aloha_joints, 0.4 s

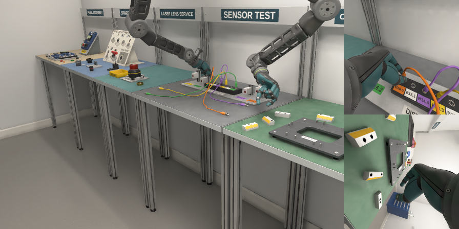R joints 32 40 -111 97 -107 92 -22, 0 -248 97, -79 17 -59, -22 -98 0, 15, tips 15 26 124, 15 68 125, 7 43 74, -10 40 66. L joints 6 30 -41 75 25 -13 57, 491 156 75, 11 -58 -80, -98 -20 1, 1, tips 15 -35 124, 16 -57 126, 7 -45 63, -11 -43 56. Torso joints 673. Base. Camera -1339 -510 539, 84 43 -34, 44 -90 -6
[0.107, 0.519, -0.720, 1.312, 0.432, -0.234, 1.002, 0.01, 0.015, -0.035, 0.124, 0.016, -0.057, 0.126, 0.007, -0.045, 0.063, -0.011, -0.043, 0.056, 0.554, 0.703, -1.945, 1.692, -1.864, 1.597, -0.386, 0.16, 0.015, 0.026, 0.124, 0.015, 0.068, 0.125, 0.007, 0.043, 0.074, -0.010, 0.040, 0.066, 0.673, 0.000, 0.000, 0.000]

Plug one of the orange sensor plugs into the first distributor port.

[0.121, 0.508, -0.740, 1.264, 0.443, -0.202, 0.994, 0.00, 0.016, -0.047, 0.120, 0.018, -0.044, 0.122, 0.007, -0.045, 0.063, -0.010, -0.043, 0.056, 0.553, 0.703, -1.945, 1.692, -1.865, 1.597, -0.386, 0.16, 0.015, 0.026, 0.124, 0.015, 0.068, 0.125, 0.007, 0.044, 0.074, -0.010, 0.040, 0.066, 0.673, 0.000, 0.000, 0.000]
